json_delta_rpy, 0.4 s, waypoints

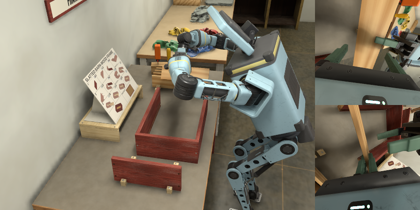R 523 -38 234, -11 69 -71, -12 70 70, 8. L 482 19 253, 14 -70 -70, 12 -69 71, 110. Base. Camera -59 1610 1117, 35 -76 -55, -92 -39 -3

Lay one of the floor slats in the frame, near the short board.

{"right": {"position": {"x": -0.1, "y": 0.0, "z": 0.3}, "rotation": {"roll": 0.1, "pitch": 0.1, "yaw": 0.0}, "grip": 0.00}, "left": {"position": {"x": 8.6, "y": -40.2, "z": -34.9}, "rotation": {"roll": -0.3, "pitch": 0.4, "yaw": -0.4}}, "base": {"forward": -0.1, "left": 0.2, "turn_left": 0.0}}
